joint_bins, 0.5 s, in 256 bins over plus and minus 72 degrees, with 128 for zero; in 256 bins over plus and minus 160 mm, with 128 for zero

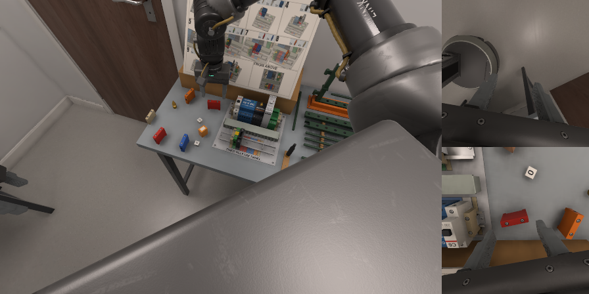R joints 106 19 -134 88 -52 16 -169, 580 -230 866, 0 -1 -100, 54 84 0, 66. L joints 120 49 -119 133 -73 11 81, 400 320 975, -1 0 -100, 100 0 -1, 57. Torso joints 712. Base. Camera 109 -28 1390, 43 -21 -88, -44 -90 0

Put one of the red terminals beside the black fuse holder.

125 127 127 126 129 127 127 153 128 128 128 128 128 128 128 132 128 128 128 128
